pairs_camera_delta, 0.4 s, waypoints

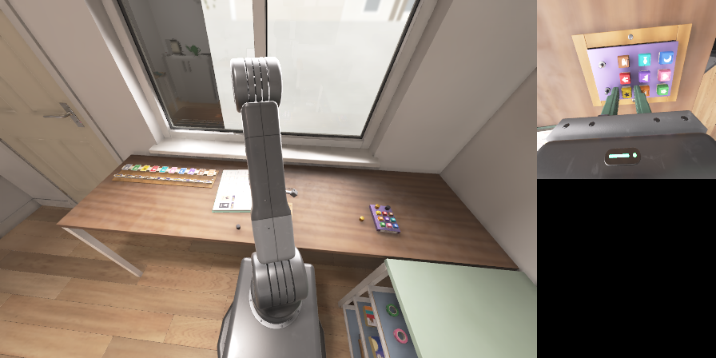R 21 150 851, 0 71 70, -9 70 -71, 26. Base. Camera 739, 0 -72 -70

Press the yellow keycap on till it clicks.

position x=+0 y=-6 z=-7 rotation rx=-0.2 ry=+0.0 rz=+0.1 grip=+6 | base forward=+0 left=+0 turn_left=+0.0
